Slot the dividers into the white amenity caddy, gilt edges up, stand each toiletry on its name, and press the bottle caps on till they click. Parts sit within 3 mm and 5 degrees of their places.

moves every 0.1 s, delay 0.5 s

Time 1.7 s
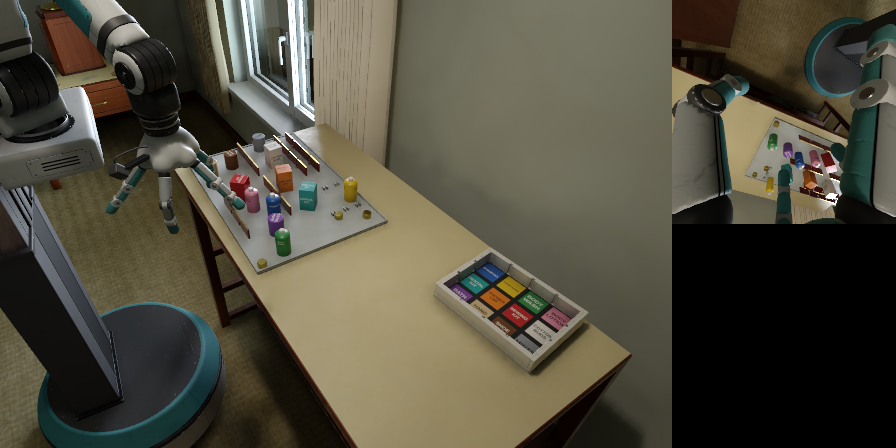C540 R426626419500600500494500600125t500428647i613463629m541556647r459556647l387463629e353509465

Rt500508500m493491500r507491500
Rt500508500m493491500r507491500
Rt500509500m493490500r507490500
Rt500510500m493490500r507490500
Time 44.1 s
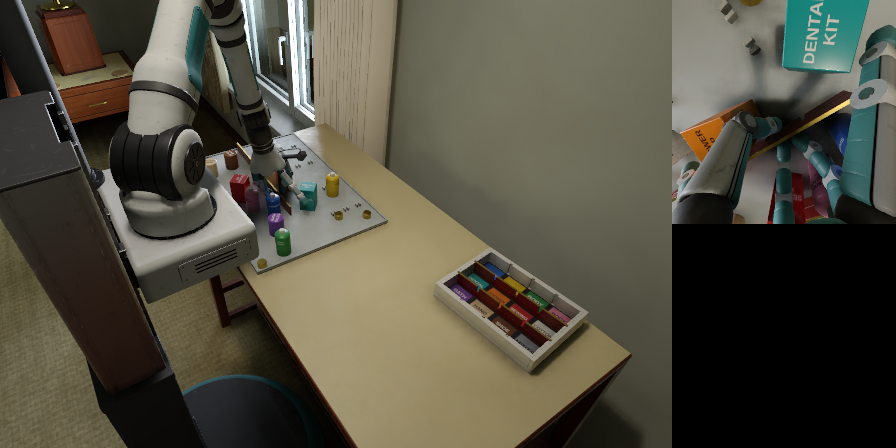C540 R455689516513599508416516448020t500482646i612463630m511514646r489515647l388464629e439535468

Rt500510496i503499497m496495498r504495498
Rt500511496i503499497m496495498r504495498l499500499
Rt500509497i503499497m496494497r504494497
Rt500509497
Rt500510495i502500498m496493496r504493496
Rt500511495i500500499
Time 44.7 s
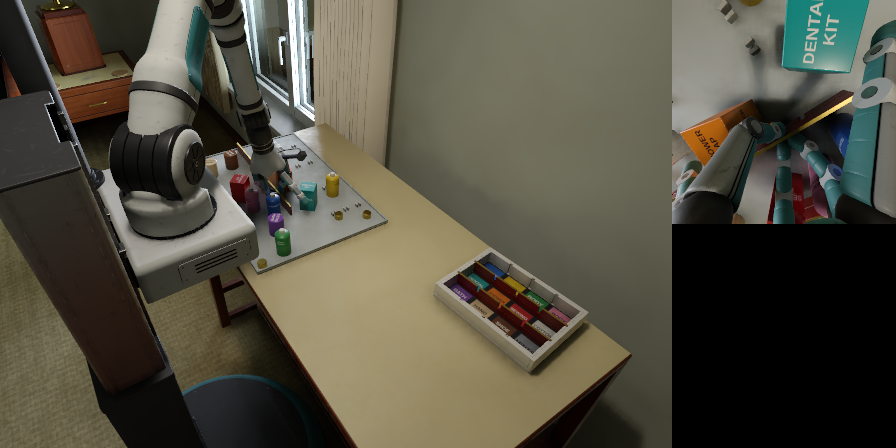C540 R455689515513599508416516448007t500490645i615462627m507510645r493510645l390464630e439535468

hold
Ri499500501
Ri497501502m496492495r504492495
R500499498
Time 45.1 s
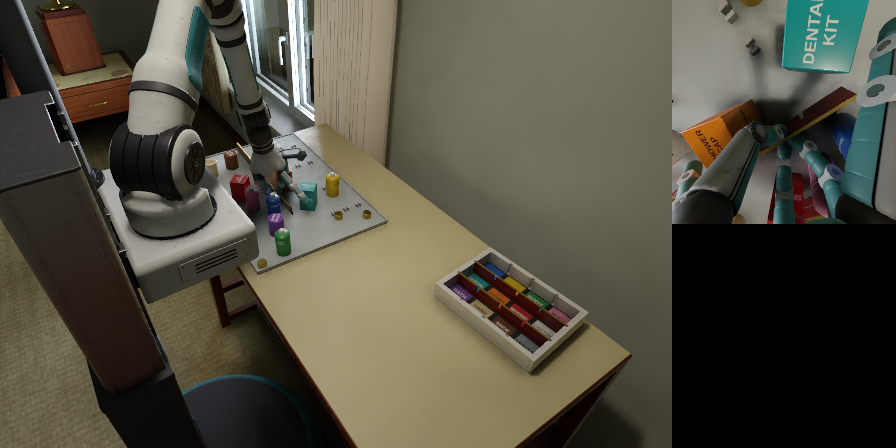C540 R455689516513599508416516448004t500494646i618461624m507510646r493510646l390464630e439535468

R500492498
R499482499
R500468499
R502458497500501501500
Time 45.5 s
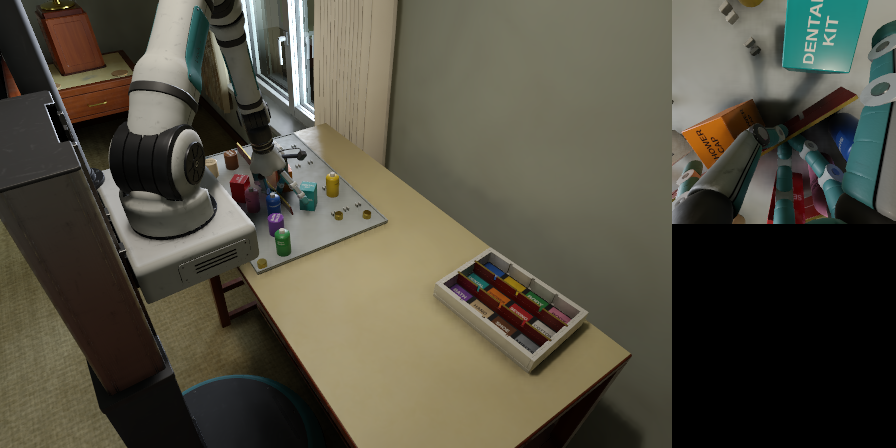C540 R455689516513599508416516448004t500495646i616462626m507511646r493511646l390464630e439534468

R513451490499503502500
R526451481499505503500
R540463471499509503500
R549479464499513502500
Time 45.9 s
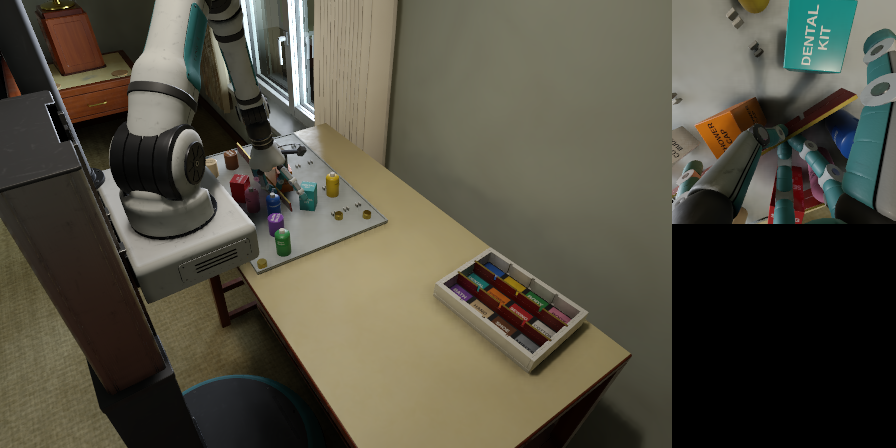C540 R455684515513599508416516448004t500495646i610464630m507511646r493511646l390464630e439532465

R554492461499516501500
R555499461500518501500
R555503460500519502500
R556505460499520502500
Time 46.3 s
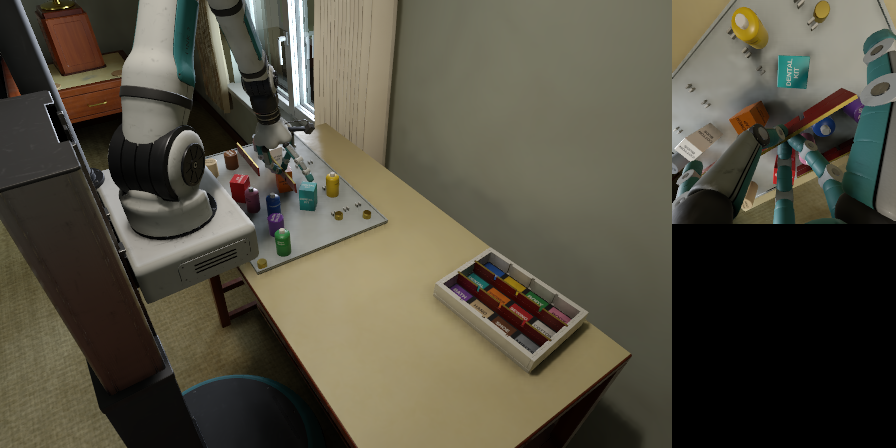C540 R465663508510599507411513455004t500495646i610464630m507511646r493511646l390464630e442518446

R556506460499521501500
R555506460500522501500
R555506459500522501500
R556506460500522502500
